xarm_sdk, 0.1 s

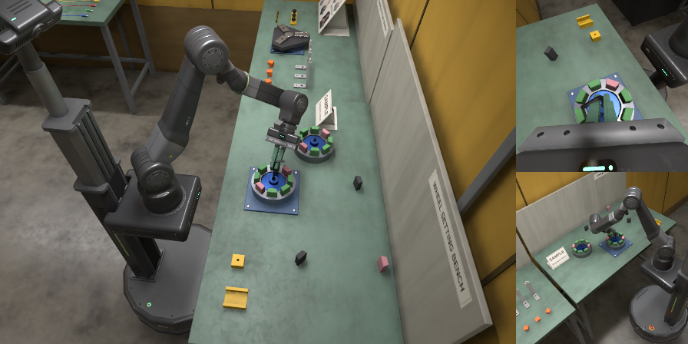R 463 106 1009, -21 -62 -76, -95 31 1, 5. Base. Camera 508 -704 1949, -8 63 -77, 99 13 0
arm.set_servo_cartesian([462.7, 105.7, 1008.7, 179.3, -40.5, -107.4])
arm.set_gripper_position(42)
base.move(0.0, 0.0, 0.0)

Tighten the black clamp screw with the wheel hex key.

arm.set_servo_cartesian([462.8, 105.4, 1008.3, 179.4, -39.6, -98.5])
arm.set_gripper_position(4)
base.move(-0.1, -0.1, 0.0)
